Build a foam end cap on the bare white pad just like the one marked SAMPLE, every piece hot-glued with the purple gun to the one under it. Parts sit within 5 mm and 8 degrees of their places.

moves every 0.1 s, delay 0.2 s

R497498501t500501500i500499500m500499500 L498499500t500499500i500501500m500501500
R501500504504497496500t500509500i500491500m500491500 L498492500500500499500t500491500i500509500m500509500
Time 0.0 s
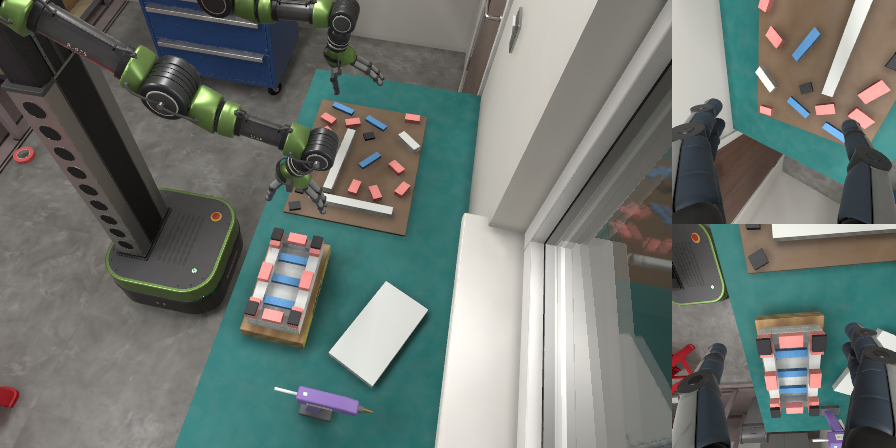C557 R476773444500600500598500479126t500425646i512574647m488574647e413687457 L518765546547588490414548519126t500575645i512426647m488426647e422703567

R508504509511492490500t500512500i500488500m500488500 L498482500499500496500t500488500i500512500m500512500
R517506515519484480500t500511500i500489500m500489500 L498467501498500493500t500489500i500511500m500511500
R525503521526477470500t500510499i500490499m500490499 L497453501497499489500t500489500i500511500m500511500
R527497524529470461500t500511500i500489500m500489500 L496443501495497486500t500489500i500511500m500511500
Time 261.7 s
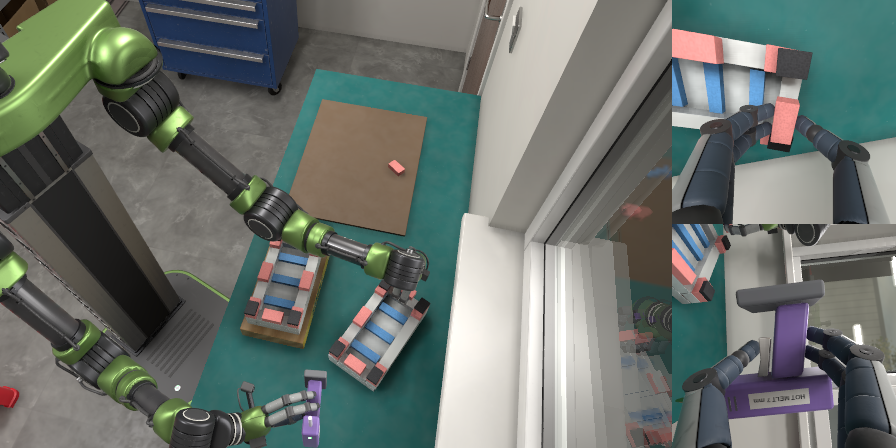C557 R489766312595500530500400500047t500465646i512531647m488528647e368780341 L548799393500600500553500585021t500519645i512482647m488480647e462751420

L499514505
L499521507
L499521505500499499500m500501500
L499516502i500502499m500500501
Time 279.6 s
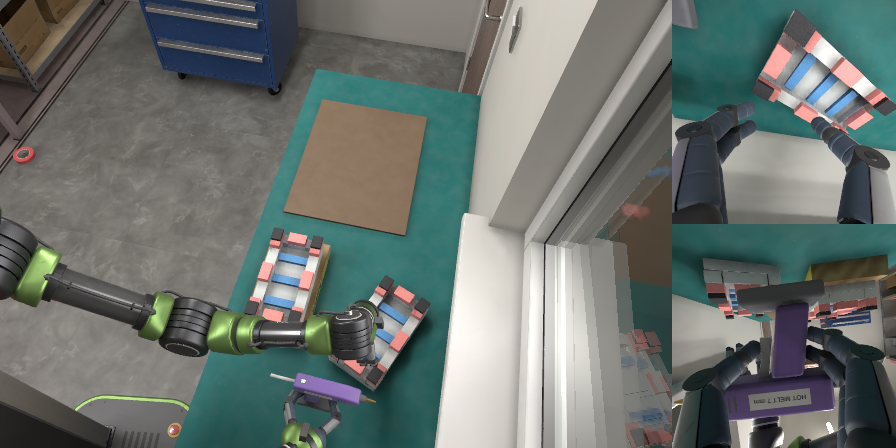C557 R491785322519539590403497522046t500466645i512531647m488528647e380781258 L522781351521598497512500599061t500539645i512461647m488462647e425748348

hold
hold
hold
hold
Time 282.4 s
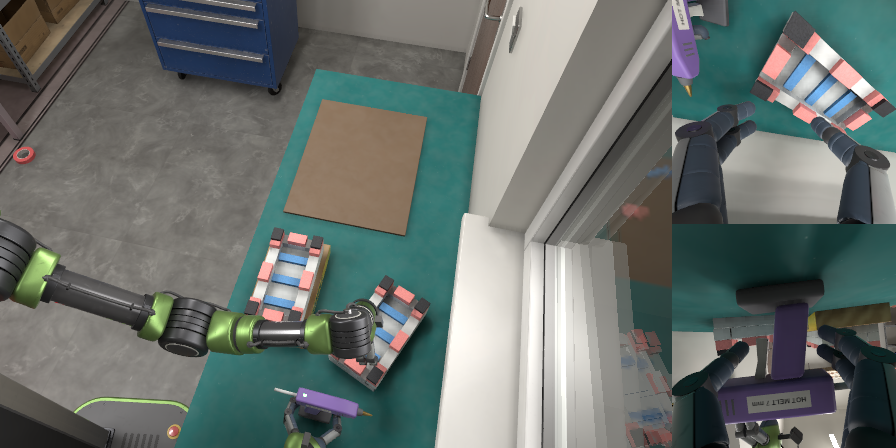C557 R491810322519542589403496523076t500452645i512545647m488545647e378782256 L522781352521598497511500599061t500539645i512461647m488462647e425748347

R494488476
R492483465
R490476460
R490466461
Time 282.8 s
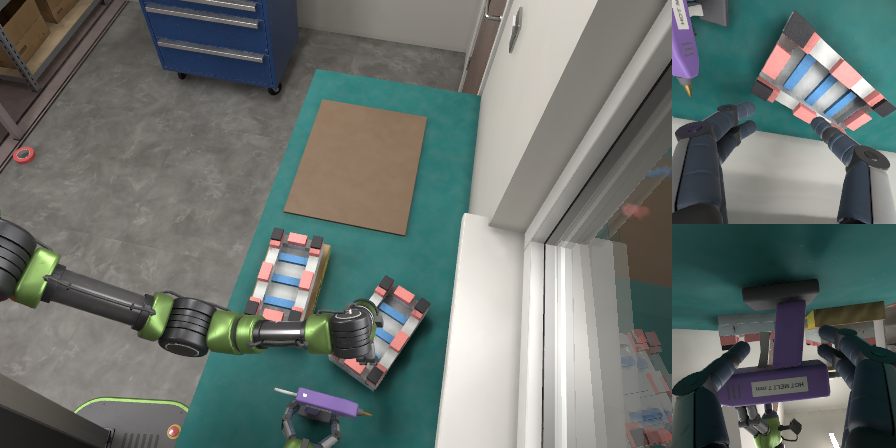C557 R490807317519542589403497523076t500453645i512546647m488545647e377782255 L522781352521598497511500599061t500539645i512461647m488462647e425748347

R492460468500499500500
R495459478
R496466486
R497475492
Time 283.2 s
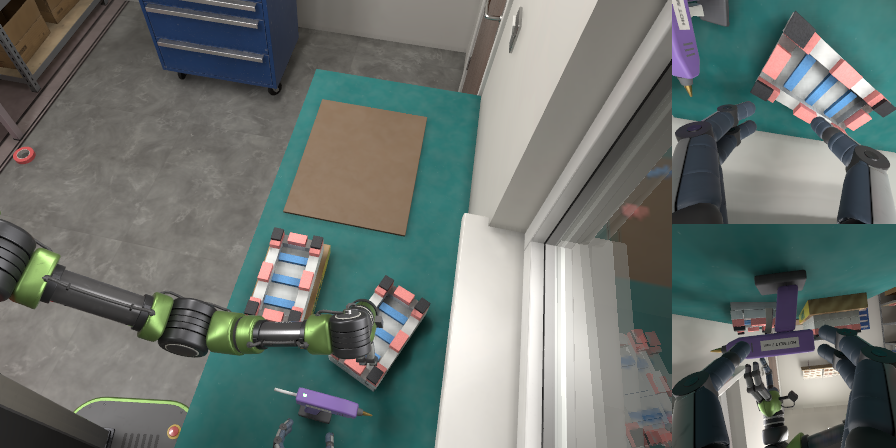C557 R487796304519542589403497523076t500453645i512546647m488545647e373784251 L522781352521598497511500599061t500539645i512461647m488462647e425748347

R498484496
hold
hold
hold
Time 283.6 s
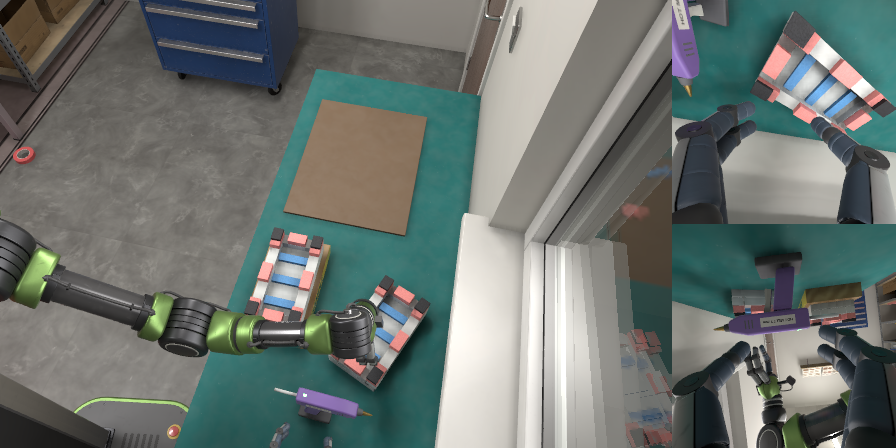C557 R486788301519542589403497522076t500453645i512546647m488545647e374784250 L522781352521598497511500599061t500539645i512461647m488462647e425748347

hold
hold
hold
R499500501
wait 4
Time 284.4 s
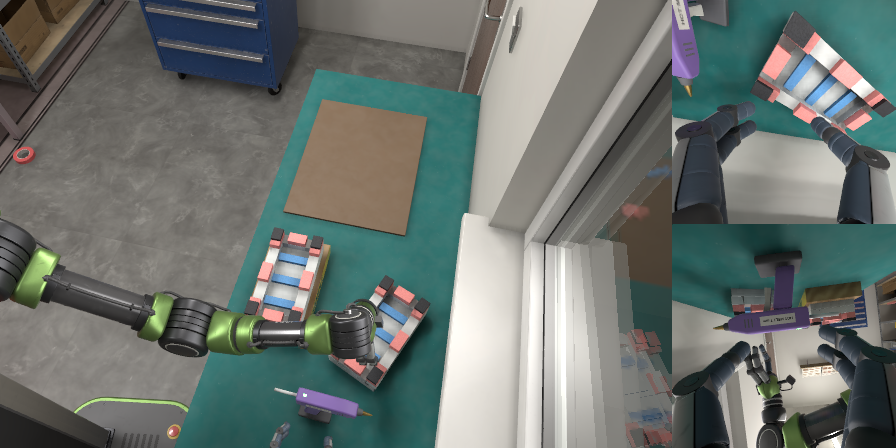C557 R486787301519542589403496522076t500453645i512546647m488545647e374784250 L522781352521598497511500599061t500539645i512461647m488462647e425748347

hold
hold
hold
hold
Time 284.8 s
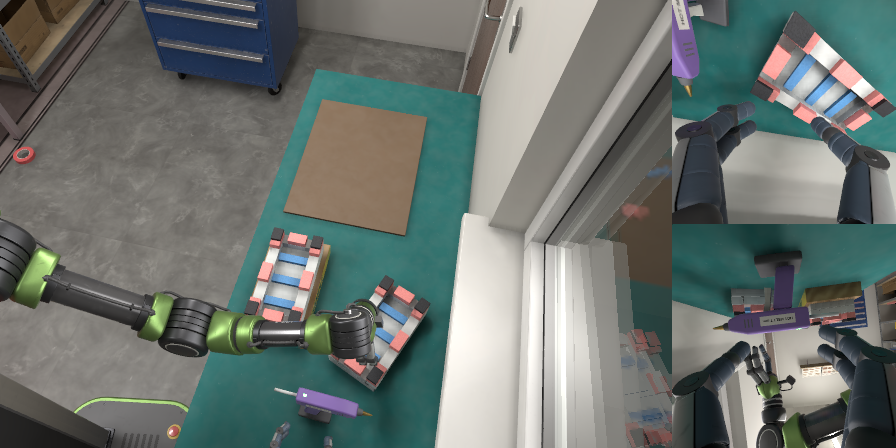C557 R486788301519542589403496522076t500453645i512546647m488545647e374784250 L522781352521598497511500599061t500539645i512461647m488462647e425748347

hold
hold
hold
hold
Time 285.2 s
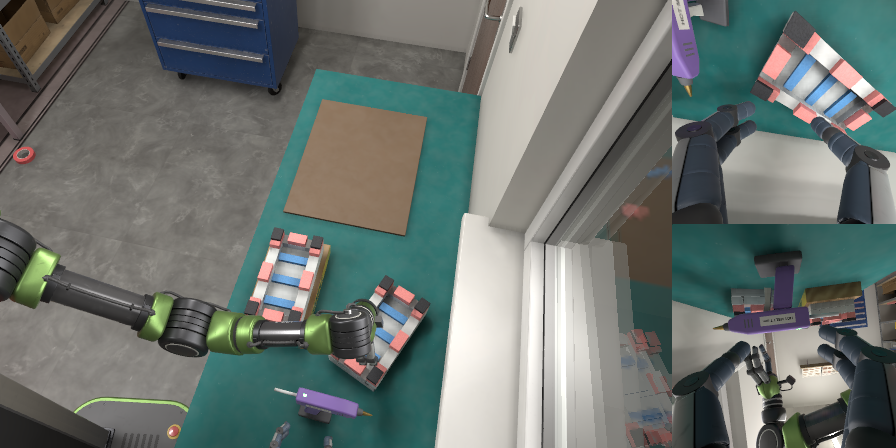C557 R486788301519542589403496522076t500453645i512546647m488545647e374784250 L522781352521598497511500599061t500539645i512461647m488462647e425748347

done
